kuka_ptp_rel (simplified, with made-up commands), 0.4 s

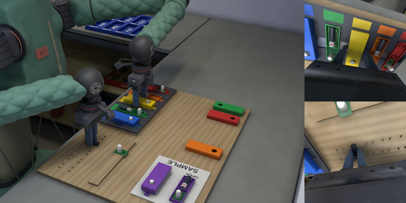R joints 105 78 -100 134 -85 91 62, 536 -377 847, 0 0 -100, -12 -99 0, 13. L joints 102 21 -96 114 100 -83 85, 600 -103 863, 0 0 -100, 12 99 0, 50. Torso joints 469. Camera 1011 -1268 1579, -26 83 -50, 95 32 4

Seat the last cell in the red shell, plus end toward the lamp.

R: PTP_REL {A1 1.43, A2 -0.77, A3 1.48, A4 -0.17, A5 2.38, A6 1.70, A7 -1.53}
R: GRIP(7.0)
L: PTP_REL {A1 1.02, A2 0.20, A3 1.26, A4 -0.95, A5 1.62, A6 -1.32, A7 -1.04}
